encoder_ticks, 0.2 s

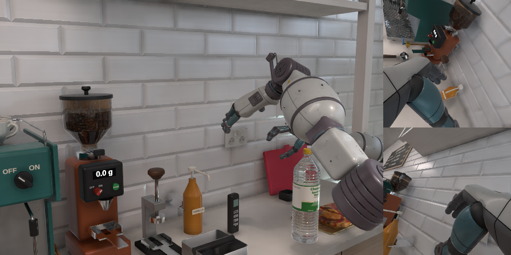R joints 108 34 -71 104 32 -21 65, 803 140 317, 42 73 -54, 48 33 82, 76, tips 22 10 153, 30 106 155, 6 106 155. L joints 40 105 25 108 91 -80 123, 610 519 502, 70 -48 -52, -31 -87 38, 119, tips 21 13 152, 30 -130 154, 6 -130 154. Torso joints 459. Camera -351 1409 668, 81 -57 -15, -57 -82 -1
3279,2439,1235,3230,2410,1814,2788,76,22,10,153,30,106,155,6,106,155,2498,3243,2334,3278,3086,1140,3442,119,21,13,152,30,-130,154,6,-130,154,459

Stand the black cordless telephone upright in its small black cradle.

3361,2407,1130,3185,2452,1884,2722,76,22,9,153,30,106,155,6,106,154,2499,3241,2334,3278,3086,1140,3442,119,21,13,152,30,-130,154,6,-130,154,459
